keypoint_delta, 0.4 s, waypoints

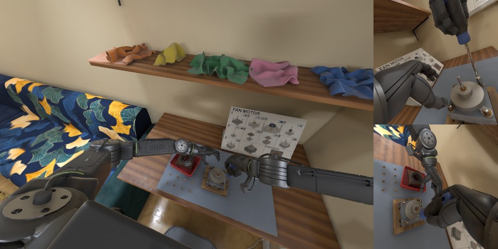R 187 506 227, 4 100 0, -43 1 90, 20, tips 12 22 105, 21 56 106, 5 53 106, -9 36 47, -19 35 43. L 134 599 319, 48 86 -18, -87 43 -25, 49, tips 13 -8 104, 20 -70 106, 5 -70 105, -8 -34 55, -18 -33 50. Base. Camera 752, 0 71 70, 100 0 0

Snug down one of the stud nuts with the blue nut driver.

R500498499489499511514499488t501518494i497484495m500496499r500499500l500500500 L500500500496502498503498500t500500500i500500500m500500500r500500500l500500500 B500500500
